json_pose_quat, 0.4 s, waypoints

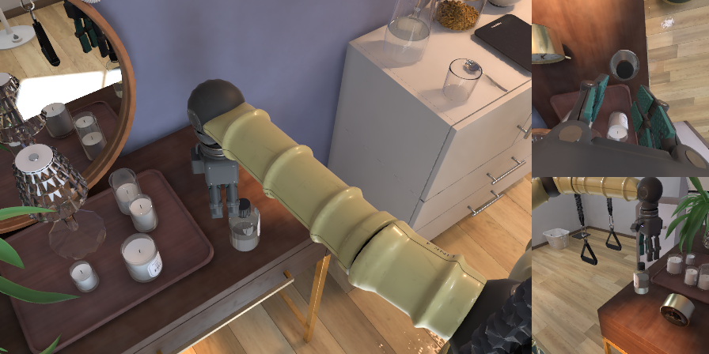R 632 -639 172, 1 -1 -100, 46 89 0, 50. Camera 872 -155 939, -34 -50 -80, -83 56 1
{"arm": {"position": [0.632, -0.639, 0.172], "rotation": [0.008, 0.235, 0.972, -0.001], "gripper": 0.050}}

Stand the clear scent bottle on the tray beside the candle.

{"arm": {"position": [0.600, -0.622, 0.173], "rotation": [0.005, 0.239, 0.971, 0.001]}}
